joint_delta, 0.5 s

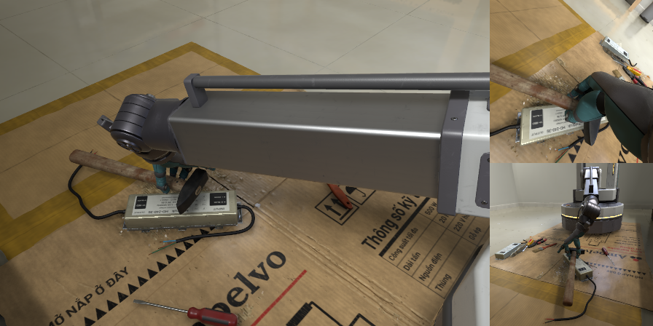R joints -16 74 289 -27 -72 107, 816 149 88, 10 22 -97, 19 -96 -20, 17, tips 10 39 123, 23 72 124, 2 70 126, -18 141 93, -39 121 81. Torso joints 10. Camera 325 434 655, 51 -53 -68, -72 -69 0

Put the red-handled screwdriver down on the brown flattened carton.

R487501503521551399485t506534483i498486498m502485496r500499500l500500500
